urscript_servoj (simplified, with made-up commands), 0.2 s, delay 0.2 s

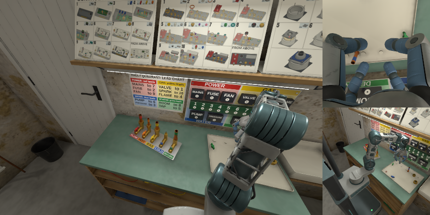R joints 10 20 8 103 0 69 -66, 527 -199 186, 0 0 -100, 81 59 0, 52, tips 0 -36 157, 35 0 157, 0 35 157, -35 0 157. Torso joints 549. Base. Camera 25 180 734, 78 15 -61, 19 -98 0
servoj([0.1670, 0.3510, 0.1312, 1.8039, -0.0046, 1.2121, -1.1448])
rq_move(173)
set_thumb([0.000, -0.036, 0.157])
set_index([0.035, 0.000, 0.157])
set_middle([0.000, 0.035, 0.157])
set_ring([-0.035, 0.000, 0.157])
set_torso([0.549])
set_base([0.000, 0.000, 0.0000])

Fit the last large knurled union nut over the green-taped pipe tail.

servoj([0.3405, 0.3312, 0.2937, 1.5906, -0.0100, 1.2551, -1.3399])
set_base([0.000, 0.000, -0.0002])
